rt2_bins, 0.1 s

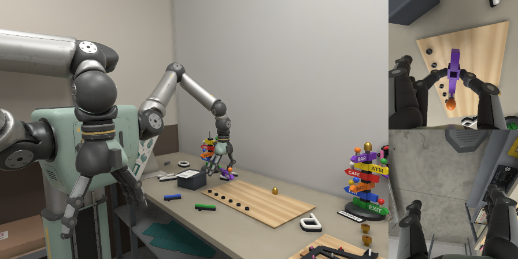R 444 -196 266, 0 0 -100, 0 100 0, 126, tips 0 -75 145, 23 74 147, 0 74 147, -23 74 147. L 220 586 112, 0 1 -100, 52 85 1, 17, tips 0 19 143, 23 -84 142, 0 -16 145, -23 -87 141. Base. Camera 880 -448 485, -63 77 -13, 78 63 -4

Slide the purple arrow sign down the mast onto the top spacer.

0 128 128 128 128 128 128 0 128 128 128 128 128 128 128 128 128 128 128 128 115 140 141 128 128 119 251 128 128 128 128 129 129 128 128 128 128 128 128 128 128 128
